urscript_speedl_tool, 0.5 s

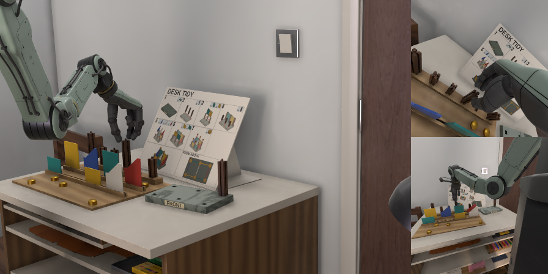R -275 438 2094, 0 100 0, 71 0 71, 30, tips 19 32 149, 31 80 150, 8 81 150, -14 48 80. Base. Camera 581, -1 21 98, 100 4 0

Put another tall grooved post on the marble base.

speedl(in_tool([0.001, 0.001, 0.041, 0.00, 0.00, 0.01]), a=5)
rq_move(213)
set_thumb([0.000, 0.011, 0.000])
set_index([0.000, -0.011, 0.000])
set_middle([0.000, -0.011, 0.000])
set_ring([0.000, 0.000, 0.000])
set_base([0.000, 0.000, 0.000])
